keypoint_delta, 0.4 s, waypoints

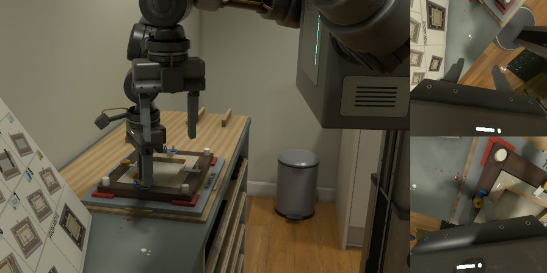R -127 404 915, 0 100 0, -42 0 91, 22. L -57 236 722, 0 100 0, 97 0 23, 64. Base. Camera 472, 0 32 95, 100 -1 0

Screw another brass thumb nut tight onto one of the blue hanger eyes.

R500505500490499520509499479 L500500500505499501497499499 B500500500
